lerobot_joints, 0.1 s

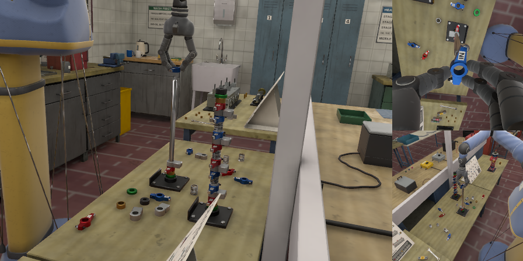R joints 105 59 -107 127 -76 7 -11, 594 -289 472, -1 12 -99, -98 18 4, 21, tips 0 -22 176, 15 24 178, -15 18 177. Torso joints 907. Base. Camera 650 -1614 602, 2 96 -28, 100 -1 6
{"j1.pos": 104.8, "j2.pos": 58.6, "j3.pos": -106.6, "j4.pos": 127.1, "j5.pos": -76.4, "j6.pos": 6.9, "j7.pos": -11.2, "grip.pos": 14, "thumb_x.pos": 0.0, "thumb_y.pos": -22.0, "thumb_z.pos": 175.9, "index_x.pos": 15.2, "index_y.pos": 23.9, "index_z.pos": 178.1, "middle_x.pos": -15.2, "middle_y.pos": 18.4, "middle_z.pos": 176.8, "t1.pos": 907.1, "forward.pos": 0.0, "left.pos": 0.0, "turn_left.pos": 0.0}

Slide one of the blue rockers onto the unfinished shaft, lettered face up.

{"j1.pos": 104.7, "j2.pos": 59.8, "j3.pos": -106.9, "j4.pos": 126.8, "j5.pos": -76.7, "j6.pos": 6.8, "j7.pos": -12.9, "grip.pos": 4, "thumb_x.pos": 0.0, "thumb_y.pos": -13.5, "thumb_z.pos": 172.8, "index_x.pos": 15.2, "index_y.pos": 14.0, "index_z.pos": 175.2, "middle_x.pos": -15.2, "middle_y.pos": 14.3, "middle_z.pos": 175.6, "t1.pos": 907.9, "forward.pos": 0.0, "left.pos": 0.0, "turn_left.pos": 0.0}
